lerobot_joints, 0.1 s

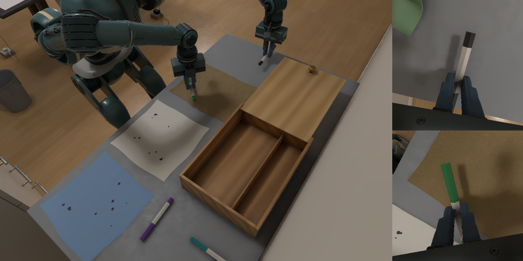R joints 119 8 -120 96 -61 64 -66, 422 2 63, 0 0 -100, 65 76 0, 12. L joints 103 46 -113 71 -78 79 -66, 563 342 45, 3 1 -100, -100 -3 -3, 12. Torso joints 257. Base. Camera 897 -526 739, -40 44 -80, 80 60 -6
{"right_j1.pos": 118.6, "right_j2.pos": 8.3, "right_j3.pos": -120.3, "right_j4.pos": 95.9, "right_j5.pos": -61.2, "right_j6.pos": 64.5, "right_j7.pos": -66.1, "right_grip.pos": 11, "left_j1.pos": 103.5, "left_j2.pos": 45.6, "left_j3.pos": -113.1, "left_j4.pos": 71.4, "left_j5.pos": -77.8, "left_j6.pos": 79.0, "left_j7.pos": -65.5, "left_grip.pos": 11, "t1.pos": 257.1, "forward.pos": 0.0, "left.pos": 0.0, "turn_left.pos": 0.0}

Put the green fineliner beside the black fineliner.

{"right_j1.pos": 119.3, "right_j2.pos": 5.6, "right_j3.pos": -120.3, "right_j4.pos": 94.0, "right_j5.pos": -59.3, "right_j6.pos": 64.3, "right_j7.pos": -56.6, "right_grip.pos": 8, "left_j1.pos": 104.2, "left_j2.pos": 46.0, "left_j3.pos": -112.9, "left_j4.pos": 71.8, "left_j5.pos": -77.4, "left_j6.pos": 80.2, "left_j7.pos": -66.0, "left_grip.pos": 8, "t1.pos": 257.1, "forward.pos": -0.2, "left.pos": 0.2, "turn_left.pos": 0.0}
